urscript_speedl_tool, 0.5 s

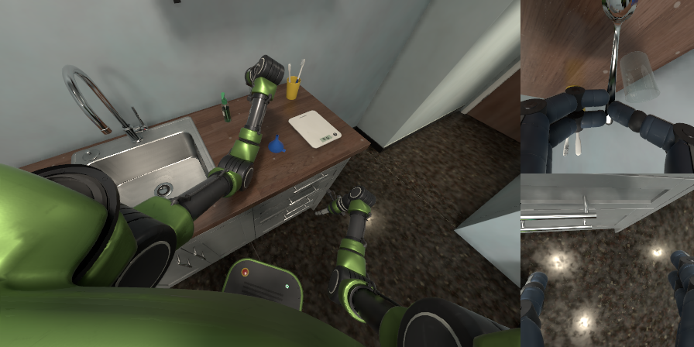R 363 864 361, 5 92 40, 85 -25 47, 126, tips 0 -75 146, 12 74 147, -12 74 147. L 4 454 744, 17 79 59, -89 -14 44, 0, tips 0 9 129, 12 -7 131, -12 -7 131. Camera 1509, 0 84 55, 100 0 0

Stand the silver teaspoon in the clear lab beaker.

speedl(in_tool([0.000, 0.000, 0.000, 0.00, 0.00, 0.00]), a=5) # right
rq_move(0) # right
set_thumb([0.000, 0.000, 0.000]) # right
set_index([0.000, 0.000, 0.000]) # right
set_middle([0.000, 0.000, 0.000]) # right
speedl(in_tool([-0.197, 0.109, 0.016, 0.00, -0.40, -0.26]), a=5) # left
rq_move(255) # left
set_thumb([0.000, -0.004, -0.003]) # left
set_index([0.000, 0.002, -0.002]) # left
set_middle([0.000, 0.000, 0.000]) # left
